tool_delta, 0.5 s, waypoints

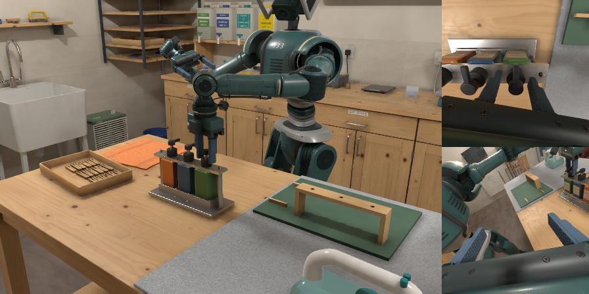R -80 249 1578, 65 32 -69, -76 22 -62, 110. L -46 414 1089, 0 100 0, 63 0 -78, 46. Base. Camera 565, 0 33 94, 100 1 0

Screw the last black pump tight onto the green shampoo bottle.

R499500500 L522505450503515465534 B500500500
